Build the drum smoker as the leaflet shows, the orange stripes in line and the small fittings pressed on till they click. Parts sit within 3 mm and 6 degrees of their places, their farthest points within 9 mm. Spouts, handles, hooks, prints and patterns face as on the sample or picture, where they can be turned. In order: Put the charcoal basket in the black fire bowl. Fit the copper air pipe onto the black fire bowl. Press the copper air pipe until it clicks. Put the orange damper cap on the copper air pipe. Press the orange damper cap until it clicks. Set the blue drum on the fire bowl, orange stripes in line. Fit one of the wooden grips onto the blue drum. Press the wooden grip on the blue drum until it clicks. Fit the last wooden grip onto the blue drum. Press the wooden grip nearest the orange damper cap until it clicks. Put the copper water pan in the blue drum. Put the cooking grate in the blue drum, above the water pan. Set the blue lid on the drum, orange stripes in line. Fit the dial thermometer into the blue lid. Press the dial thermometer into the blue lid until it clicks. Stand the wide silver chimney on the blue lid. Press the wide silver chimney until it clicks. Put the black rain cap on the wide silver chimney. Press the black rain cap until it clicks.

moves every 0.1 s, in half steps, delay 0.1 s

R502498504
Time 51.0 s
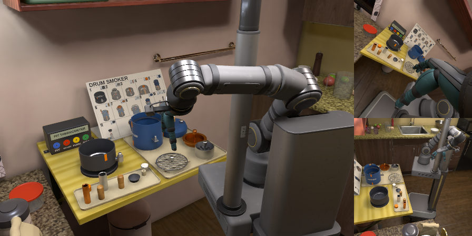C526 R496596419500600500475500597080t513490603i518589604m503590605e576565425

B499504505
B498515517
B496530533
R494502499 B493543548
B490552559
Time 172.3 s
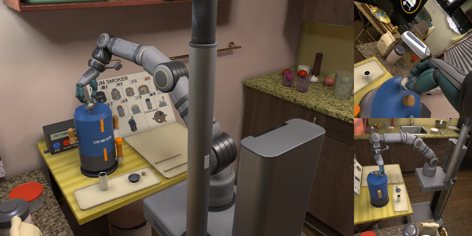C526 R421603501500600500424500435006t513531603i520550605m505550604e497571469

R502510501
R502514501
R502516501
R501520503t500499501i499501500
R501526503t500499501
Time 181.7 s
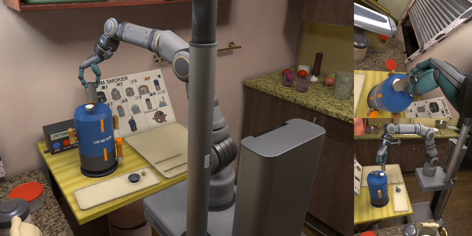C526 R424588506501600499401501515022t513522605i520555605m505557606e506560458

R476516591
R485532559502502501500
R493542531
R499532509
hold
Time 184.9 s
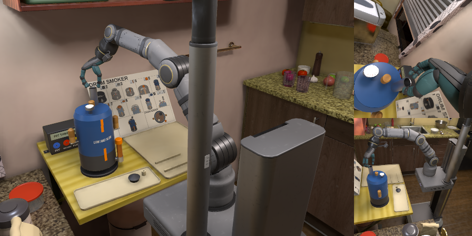C526 R420595522500600501402500518034t512516605i520562606m505563606e501566466

hold
R504500500
hold
hold
hold
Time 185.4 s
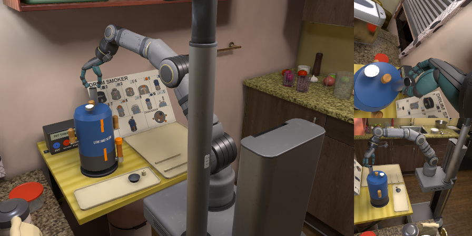C526 R421595522500600501402500518034t512516605i520562606m505563606e501566466

Rt500505500i500496500m500496500
Rt500508500i500494500m500493500
Ri500494500
Rt500507499i500494499m500493499
Rt500502499i500498499m500498499
Rt501506498i500497499m500496498
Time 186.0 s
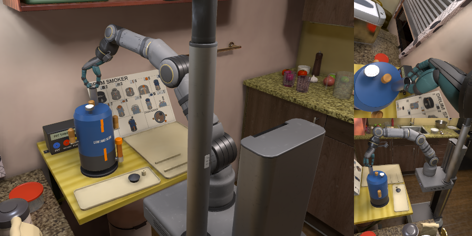C526 R421595522500600501402500518017t512525605i520555605m505555606e501566466

Rt500499500i500501500m500499500
Rt500503499i500499500m500498499
Rt501506498i499497499m500497499
Rt501509497i499496499m500496498
Rt501507498
Ri500498500
Rt500502500m500499500
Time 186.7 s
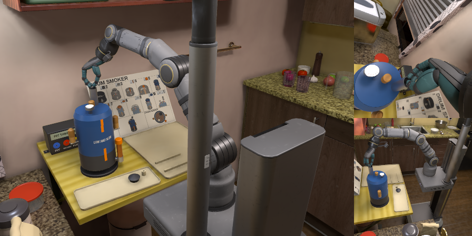C526 R421595522500600501402500518002t514535601i519550604m505549603e501566466

Rt499492503i501503501m500503502
Rt499493503
Rt500499501i500500501m500500501
Rt500499501i500501501m500501501
R500506500t500498501i500499501
R500514500
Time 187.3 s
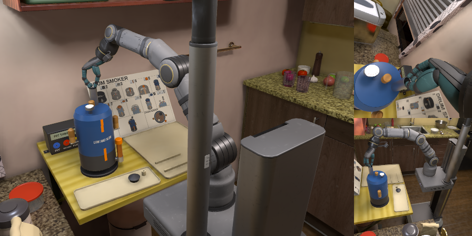C526 R421595522500600501402500518009t513530604i520552605m505551605e501566466

R502518501
R502524504498500499500
R502530504
R501536503
R502538504t500499500i501501500
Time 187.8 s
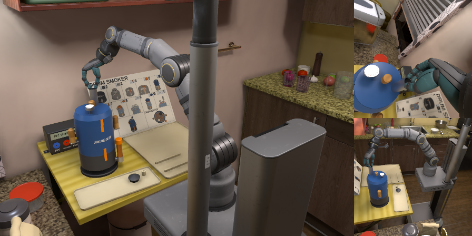C526 R420596521497600501402497518011t513528605i520551605m505552605e502565465

R502534504m501500500
R502512504
R501490503
R501486503m500500501
R502486501
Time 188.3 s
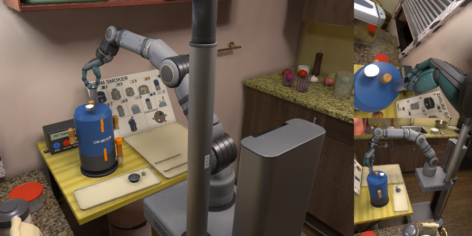C526 R420595522499600500402499518012t513527605i521552605m506552605e502566466

hold
Ri499500500
hold
R503496499t500498500i500502500m500502500
R508484495t500492500i500507500m500508500
R515474488t500487500i500513500m500513500
